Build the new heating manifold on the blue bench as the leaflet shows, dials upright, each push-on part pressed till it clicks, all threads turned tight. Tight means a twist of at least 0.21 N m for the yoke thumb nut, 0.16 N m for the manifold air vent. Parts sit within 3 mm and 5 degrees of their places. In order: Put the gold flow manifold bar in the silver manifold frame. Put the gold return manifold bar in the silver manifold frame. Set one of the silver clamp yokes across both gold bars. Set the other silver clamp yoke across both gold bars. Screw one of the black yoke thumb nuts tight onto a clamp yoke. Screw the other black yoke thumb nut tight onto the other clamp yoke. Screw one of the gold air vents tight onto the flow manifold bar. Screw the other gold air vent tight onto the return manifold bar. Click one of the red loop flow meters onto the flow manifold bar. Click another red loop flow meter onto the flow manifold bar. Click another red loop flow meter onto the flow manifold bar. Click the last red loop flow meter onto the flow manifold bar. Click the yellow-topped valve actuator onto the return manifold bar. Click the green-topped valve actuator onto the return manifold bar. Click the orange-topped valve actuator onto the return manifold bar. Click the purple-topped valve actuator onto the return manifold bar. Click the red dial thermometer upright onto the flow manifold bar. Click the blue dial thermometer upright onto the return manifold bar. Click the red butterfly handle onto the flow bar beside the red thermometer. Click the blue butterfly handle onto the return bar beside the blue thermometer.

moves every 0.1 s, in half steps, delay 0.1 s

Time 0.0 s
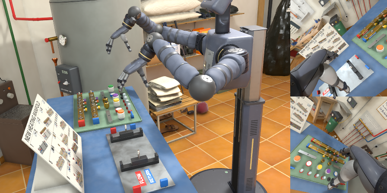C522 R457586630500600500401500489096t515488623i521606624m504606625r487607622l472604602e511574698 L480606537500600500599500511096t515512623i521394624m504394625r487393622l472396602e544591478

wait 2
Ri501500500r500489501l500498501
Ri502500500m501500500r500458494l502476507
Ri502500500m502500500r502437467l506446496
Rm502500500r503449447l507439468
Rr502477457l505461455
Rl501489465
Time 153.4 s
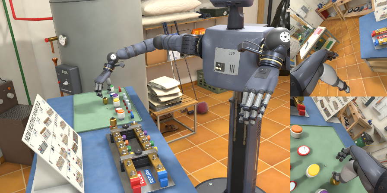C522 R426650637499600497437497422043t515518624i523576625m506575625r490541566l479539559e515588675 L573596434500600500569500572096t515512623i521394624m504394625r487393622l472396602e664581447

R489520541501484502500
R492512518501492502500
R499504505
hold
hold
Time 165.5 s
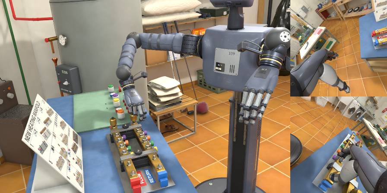C522 R482647541500600500545500411047t521513624i524574625m506574625r490541566l479539560e478574635 L574595434500600500570500572096t515512623i521394624m504394625r487393622l472396602e664581447

R469498479t493507500
R462500495t491502500
R463504512t490497501
R470504525t491492501
R485504537t494488502
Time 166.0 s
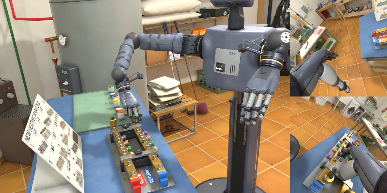C522 R476646537500600500545500411029t517530623i524574625m506574625r490541566l479539560e477574631 L574596433500600500569500572096t515512623i521394624m504394625r487393622l472396602e664581447

R497504541t498486502
R504502542t502486502
R506500534t504493501e514498527
R503498517t504499500
Rt503503500
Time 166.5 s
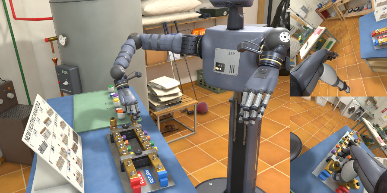C522 R474647547500600500545500411044t512515625i524574625m506574625r490541566l479539560e480575639 L573596434500600500570500572096t515512623i521394624m504394625r487393622l472396602e664581447

Rt502504500
hold
R503500498
R515500491
R526500485
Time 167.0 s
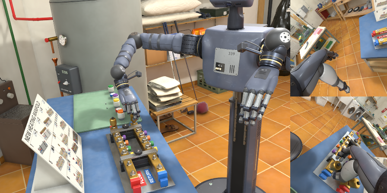C522 R474647547500600500545500411041t515519625i524574625m506574625r490541566l479539560e480575640 L573596434500600500569500572096t515512623i521394624m504394625r487393622l472396602e664581447

R530500484
R532500483t501504499
R524500474t502508499
R514500464t500511499
R497498460t498511499
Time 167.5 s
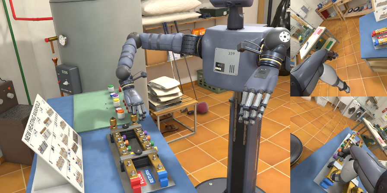C522 R481647543500600500545500411047t517512625i524574625m506574625r490541566l479539560e479574637 L573595434500600500570500572096t515512623i521394624m504394625r487393622l472396602e664581447

R481498465t495510499
R466500478t493505499
R461502497t494501499
R467500515t498497500
R476500526t500495501
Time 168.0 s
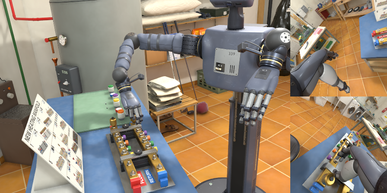C522 R477647536500600500545500411033t514526623i524574625m506574625r490541566l479539560e476574630 L573596433500600500569500572096t515512623i521394624m504394625r487393622l472396602e664581447

R491500531t501493501
R505502532t503492501
R522500529t505493501
R534500522t507495501e511496522
R540500509t509499501
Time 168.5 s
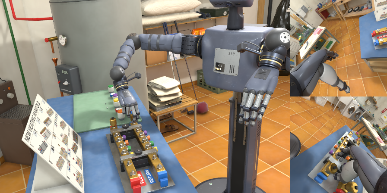C522 R474647543499600500545500411043t509517624i524574625m506574625r490541566l479539560e479575637 L573596433500600500569500572096t515512623i521394624m504394625r487393622l472396602e664581447

R538498494t509505501
R528500476t506508500
R514500464t502508500
R496500463t499506499
R482500469t496505499
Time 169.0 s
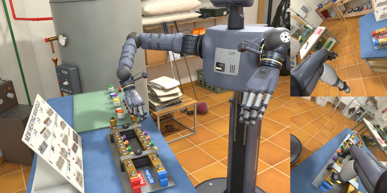C522 R482647541500600500545500411042t521517625i524574625m506574625r490541566l479539560e478574635 L574596434500600500569500572096t515512623i521394624m504394625r487393622l472396602e664581447

R468500482t493502500
R461502497t492500500
R464502514t493496500
R471504529t494493501
R486504539t496491501
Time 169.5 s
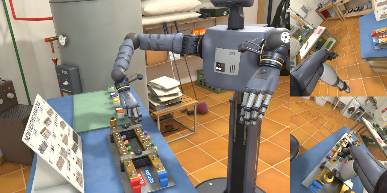C522 R475647537499600500545500411032t516527623i524574625m506574625r490541566l479539560e476574631 L574596433500600500569500572096t515512623i521394624m504394625r487393622l472396602e664581447

R500502544t499490501
R506500538t501493500
R507498531t503496500
R503498517t503500500
R500500504t503503500
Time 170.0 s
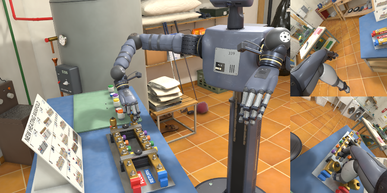C522 R474647546500600500545500411044t512516624i524574625m506574625r490541566l479539560e480576639 L573596434500600500569500572096t515512623i521394624m504394625r487393622l472396602e664581447

hold
hold
R501502502t500504500i500496500m500496500
R501506502t500504500i500495500m500495500
Rt500504500m500495500
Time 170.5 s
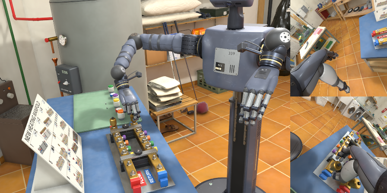C522 R475647547500600500545500411040t515519624i524573625m506574625r490541566l479539560e480576640 L573596434500600500569500572096t515512623i521394624m504394625r487393622l472396602e664581447

Rt500504500i500495500m500495500
Rt500504500i500495500m500495500
Rt500504500i500495500m500495500
R500500500t500499500i500495500m500495500
R500500500500506500500t500504499i499498499m500498499
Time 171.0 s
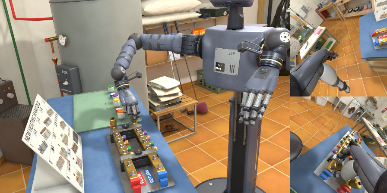C522 R475648547500600500545500411027t515524624i524566625m506566626r490541566l479539560e480576640 L573596434500600500569500572096t515512623i521394624m504394625r487393622l472396602e664581447

R498500501502532499500t501516496i498494498m500494497r500500497l500500498e510494517
R499502503502558499500t503527492i498490496m500490495
R499500503500570500500t503528491i498487496m499487495r500500497l500500497
R501500502498570501500t503527491i498486496r500500497
R502500499500568500500m499486494r500500497l501501498
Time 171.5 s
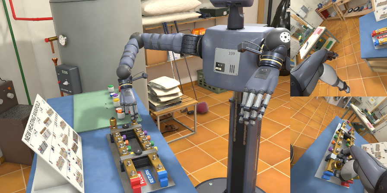C522 R474648547500600501505501400023t515527624i524565625m506565625r490541563l479539557e484576646 L573596434500600500569500572096t515512623i521394624m504394625r487393622l472396602e664581447

R502500499500568500500r500500497l501501498
R500500500500568500500r500500497l501501498
R500500500500564500500l500500498
R500498500500542500500r500501497l500500498
hold
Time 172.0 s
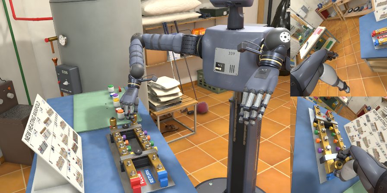C522 R475648547500600500452500412023t513527624i524564625m505565625r490541559l479540554e484577646 L573596434500600500569500572096t515512623i521394624m504394625r487393622l472396602e664581447

R500498500500504500500t507527490l500501498
hold
Rr499501499
hold
hold
Rt508527491r500501499
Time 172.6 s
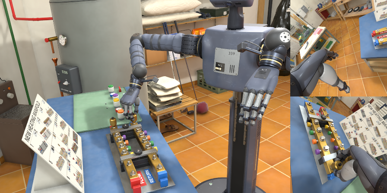C522 R475648547500600500445500416023t512527624i524564625m505565625r490542557l478541551e484577646 L573596434500600500569500572096t515512623i521394624m504394625r487393622l472396602e664581447

hold
hold
R500498500500540500500e486508480
R500498500500580500500
R501498497500600500500e460510421 Le501500502
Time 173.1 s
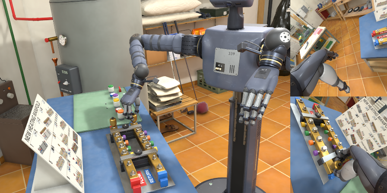C522 R475648547500600500430500428023t512527624i524564625m505565625r490543556l478541551e483578644 L573596434500600500569500572096t515512623i521394624m504394625r487393622l472396602e664581447

R499498498501606502500t510527491i497486495
R500498500501578502500
R502498499501534502500t515527491
hold
Rt517527490
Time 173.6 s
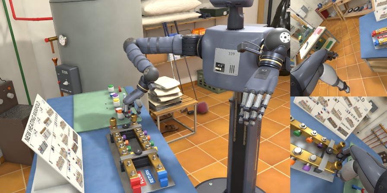C522 R474648547499600500402499482021t508528623i524563625m505564625r490543556l478541551e475580627 L573596433500600500569500572096t515512623i521394624m504394625r487393622l472396602e664581447

Rt516524492i497488496m500488495
Rt507511498i498494498m500494498
Rt499500500i500501500m500501500
Rt500498500i500502500m500502500
Rt500497500i500503500m500503500
R500498500500502500500t501496500i500503500m500503500
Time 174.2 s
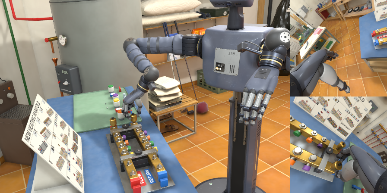C522 R474648547499600500402499482026t507526624i525566625m505567625r490543556l478541551e475580626 L573596434500600500569500572096t515512623i521394624m504394625r487393622l472396602e664581447

Rt503496500i500505500m500505500r500498502l500499502
Rt505498501i499504500m500503500r500499504l500499503
Rt505499501m501502500
Rt504500501r500499506l501499505
hold
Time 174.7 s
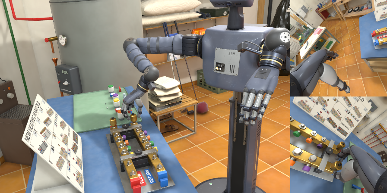C522 R474648547499600500401499483035t513522624i524571625m506571625r490542560l478540554e475580626 L573596434500600500569500572096t515512623i521394624m504394625r487393622l472396602e664581447

Rr500499505l500500503
Rt501501500r500500502l500500502
Rr500500502
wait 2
R501502502l500500501
hold
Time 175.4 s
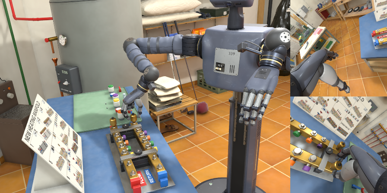C522 R474648547499600500401499483034t515522625i524571625m506571625r490540566l479539559e475580626 L573596434500600500569500572096t515512623i521394624m504394625r487393622l472396602e664581447

R500502500
hold
hold
R499480503
R499460510499496498500
R494456536500486500500
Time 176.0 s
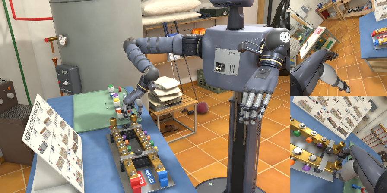C522 R474647547499600500401500483034t515522625i524571625m506572625r490540566l478539560e475579627 L573596434500600500569500572096t515512623i521394624m504394625r487393622l472396602e664581447

R490466566500476500500
R488484586498468501500
R485502593498464501500
R483514594499464503500
R485516593499464503500
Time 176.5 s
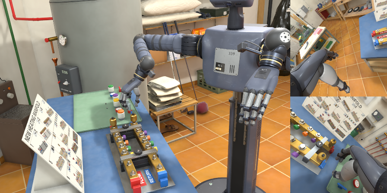C522 R471641567499600499409499458034t515522625i524571625m506572625r490540566l478539560e496581662 L573596434500600500570500572096t515512623i521394624m504394625r487393622l472396602e664581447

R487518592498464501500e622512593
R485520593498464501500
R485522593498464501500
R485524593501464502500
R484522586499466503500e560466523
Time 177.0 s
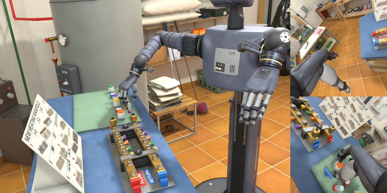C522 R468645589499600498426498433034t515522625i524571625m506572625r490540566l478539560e521580678 L573596434500600500569500572096t515512623i521394624m504394625r487393622l472396602e664581447

R485522576499468503500e544478516
R488522558499476503500
R494522536498486501500
R498514515500492500500
hold
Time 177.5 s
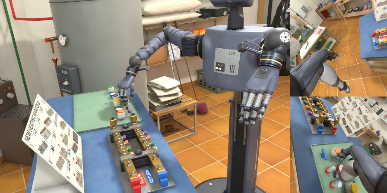C522 R465651607498600496444495417034t515522625i524571625m506572625r490540566l478539560e531576682 L573596434500600500569500572096t515512623i521394624m504394625r487393622l472396602e664581447

R500500500
hold
hold
R502516499t500503500i500497500m500497500
R502530499t501508498m500497499r500500499l501500499
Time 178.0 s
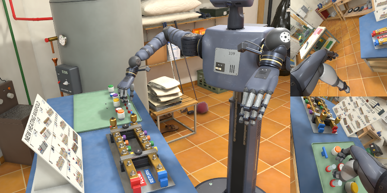C522 R464652608498600496445496416034t515522625i524571625m506571625r490540566l478539560e531576682 L573596434500600500569500572096t515512623i521394624m504394625r487393622l472396602e664581447

R500540500t500502500m500497500r500500499l501500500
R500540500m500499500r499500500
R500538500r500500501
R502530499
R500518500
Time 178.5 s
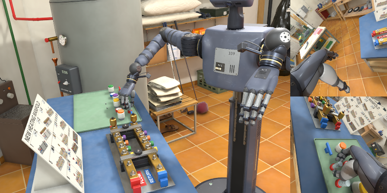C522 R465663608498600496445496416028t515525625i524568625m506568625r490540566l479539560e526577680 L573596434500600500569500572096t515512623i521394624m504394625r487393622l472396602e664581447

R500506500
hold
hold
Rt500505500i500496500m500496500
Rt500506500m500495500
Rt500506500i500495500
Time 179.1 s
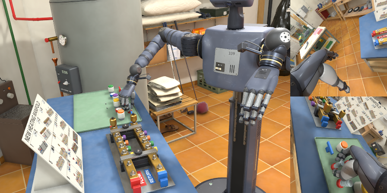C522 R465664608498600496445496416024t515527625i524566625m506566625r490540566l479539560e525577680 L573596434500600500569500572096t515512623i521394624m504394625r487393622l472396602e664581447

Rt500505500i500495500m500495500
R500498500t500505500i500495500m500495500
Rt500505500i500495500m500495500
Rt500501499i500495500m500495500
Rt500503499i500499500m500499500
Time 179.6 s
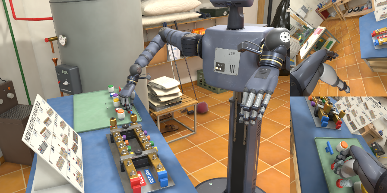C522 R465664608498600496445496416012t515533625i524560626m506560626r490540566l479539560e525577680 L573596434500600500569500572096t515512623i521394624m504394625r487393622l472396602e664581447

Rt501510497i499498499m500497498r500500499l500500499
Rt502517495i499496498m499496497r500500497l500500497
R500498500t502518494i499493497m499493496
R500480500i499492497r500500497
R499456498t501515495r500500497l501501498e524500509
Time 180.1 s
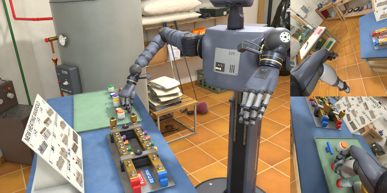C522 R465663608498600497445496416009t515536624i524559625m506559625r490540564l479539557e525577680 L573596434500600500569500572096t515512623i521394624m504394625r487393622l472396602e664581447

R501432495i498492497r500500497l501501498
R502414485r500500497l501501498
R503410466500502500500r500500497l500500498
R501416443
R501436423500504500500r500501497l500500498e460502487
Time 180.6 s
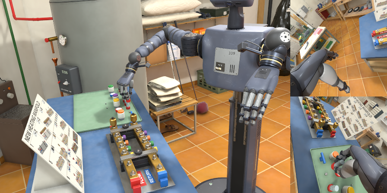C522 R465643602497600496445495417009t515536624i524559625m506559625r490540559l479540554e530575681 L574596434500600500569500572096t515512623i521394624m504394625r487393622l472396602e664581447

R501458407500504500500e435508476
R502478397500504500500e415512462
R501492392500504500500r499501499l500501499e404516452
R503500391499504498500
R503502391499506498500
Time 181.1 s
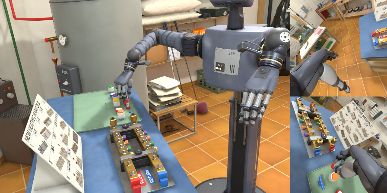C522 R465635576497600497442496419009t515536624i524559625m506559625r490541557l478541552e512577673 L573596434500600500569500572096t515512623i521394624m504394625r487393622l472396602e664581447

R502504394500506500500r500501499l500501499
R502504394498504501500
R504504393498504501500
R504504393500506500500
R504502393
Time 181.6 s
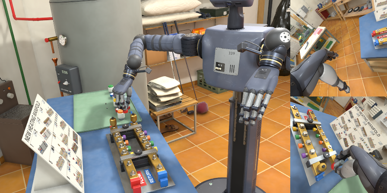C522 R466636547498600497438496421009t514536624i524559625m506559625r490542556l478542551e487580651 L573596434500600500569500572096t515512623i521394624m504394625r487393622l472396602e664581447

R502502394500504500500
R502502394498504501500
R504504393498504501500e466504388
R502504394501506502500
R502502394
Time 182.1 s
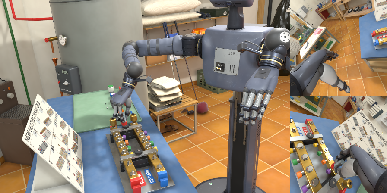C522 R466637518498600497435496424009t514536624i524559625m506559625r490542556l478542551e474583621 L573596434500600500569500572096t515512623i521394624m504394625r487393622l472396602e664581447

R503506396498504501500
R503510398498504501500
R502516406498504501500
R504522416498504501500
R502530445
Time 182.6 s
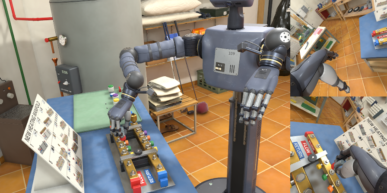C522 R467640490497600497432496427009t514536624i524559625m506559625r490542556l478542551e472586592 L573596434500600500569500572096t515512623i521394624m504394625r487393622l472396602e664581447

R501532474e506510475
R499522494
hold
hold
hold
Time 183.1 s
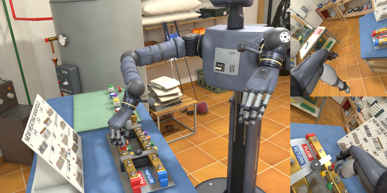C522 R467645485497600497432495427009t514536624i524559625m506559625r490542556l478542551e474588584 L573596434500600500569500572096t515512623i521394624m504394625r487393622l472396602e664581447

R503500501497500499500
hold
R502500503496500500500i498491497m500493498r500501500
R502500503496500500500
R502502503
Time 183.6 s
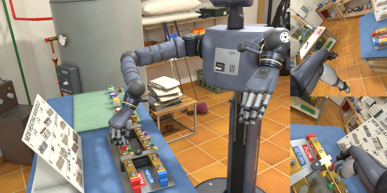C522 R468645485497600494432494427009t514536624i524559625m506559625r490543556l478542551e474589585 L573596434500600500569500572096t515512623i521394624m504394625r487393622l472396602e664581447

R501504502
R502508499
R500510500
R500512500
R500512500
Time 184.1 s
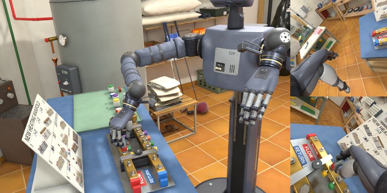C522 R468647485497600494432493427009t514535624i524559625m506559625r490543556l478542551e474590586 L573596434500600500569500572096t515512623i521394624m504394625r487393622l472396602e664581447

R500510500
hold
R501500502
hold
Rt503518494i498490496m500492496
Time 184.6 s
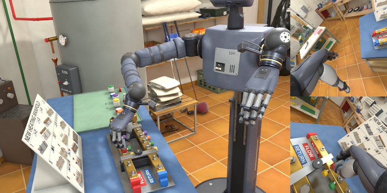C522 R468649485497600494432493427009t514535624i524559625m506559625r490543556l478542551e474591586 L573596434500600500569500572096t515512623i521394624m504394625r487393622l472396602e664581447

R500502500t503520493i498489496m500491496
R502506499i498488496
R500512500m500491496
R501518502
R501526502
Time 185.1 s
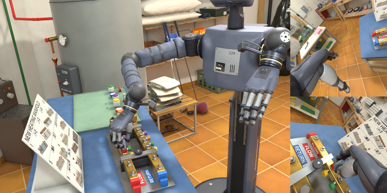C522 R468649485497600493432493427008t515536624i524558625m506558625r490543556l478542551e474591586 L574596434500600500569500572096t515512623i521394624m504394625r487393622l472396602e664581447

R501532502
R501532502
R501532502502500496500t503521492i498491497
hold
hold
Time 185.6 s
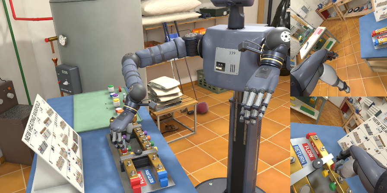C522 R468650485496600492432491427008t515536624i524558625m506559624r490543556l478542551e474592586 L574595434500600500570500572096t515512623i521394624m504394625r487393622l472396602e664581447

R501522502
R500512500
R500504500
R500496500
R502494499
hold
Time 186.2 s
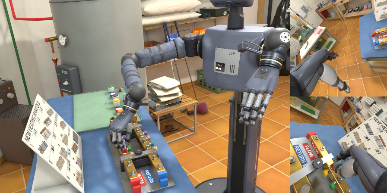C522 R468649485497600493432493427008t515536624i525558626m506559625r490543556l478542551e474592586 L573596434500600500569500572096t515512623i521394624m504394625r487393622l472396602e664581447

hold
R502498499t501511497i498495498m500495498
R502500499t501500500i500499500m500499500
Rt500499500i500502500m500502500
R501498502t500498500i500503500m500503500
R501478502t500497500i500504500m500504500
R500452504t500492500i500508500m500508500r500499502l500499501e496472500
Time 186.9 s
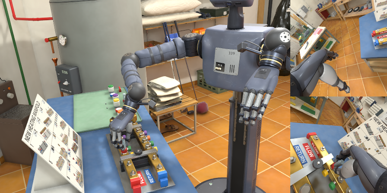C522 R468649485498600493432494427014t515533625i525561626m506562625r490543556l478542551e474591586 L573596434500600500569500572096t515512623i521394624m504394625r487393622l472396602e664581447

R499428517m500507500r500500504l501498504e492458514
R498416536i499505500m500504500r500499503l500499503
R496428568r500498506l501498505
R495454594i499500500l500500503
R493482606502500499500r500500503l500500503
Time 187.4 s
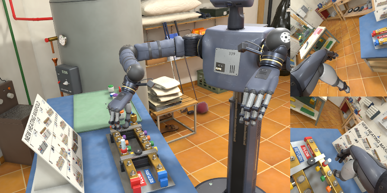C522 R467630495497600493432493427028t514526625i524569626m506569625r490541562l478540556e472583595 L574596433500600500569500572096t515512623i521394624m504394625r487393622l472396602e664581447

R494502611r500500502l500500502
R495514612503500501500r500500502e513496613
R494518611e522494612
R495520610r500500502l500500501
R495522610
